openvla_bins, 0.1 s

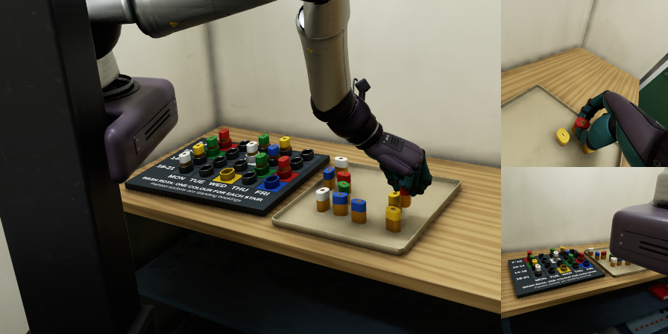R 295 37 1269, 20 75 63, 92 7 -38, 15, tips 15 31 124, 23 61 125, 6 61 125, -10 40 60, -21 40 55. Camera 629, -9 -92 -39

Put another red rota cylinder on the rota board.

115 119 134 128 130 129 0 128 128 128 128 128 128 128 128 128 128 128 128 127 128 127
